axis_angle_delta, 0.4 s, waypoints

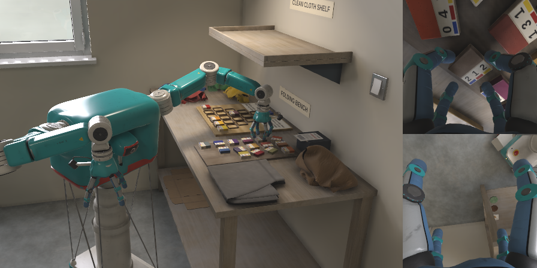R 419 -317 956, 0 1 -100, 0 100 1, 126, tips 0 -73 123, 72 0 123, 0 72 123, -72 0 123. L 375 641 844, 0 0 -100, 84 -55 0, 54, tips 0 34 123, 34 0 123, 0 -33 123, -33 0 123. Base. Camera 1366 -1002 1623, -59 71 -38, 77 64 1

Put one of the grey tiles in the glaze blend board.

right position: 0.0 0.0 0.0; rotation: -0.95 0.31 0.03 0.6
left position: 0.0 0.0 -1.1; rotation: -0.48 -0.59 0.64 0.5; gripper: 2.9; thumb: 0.0 -0.8 0.0; index: -0.7 0.0 0.0; middle: 0.0 0.9 0.0; ring: 0.9 0.0 0.0
base: 0.0 0.0 0.1
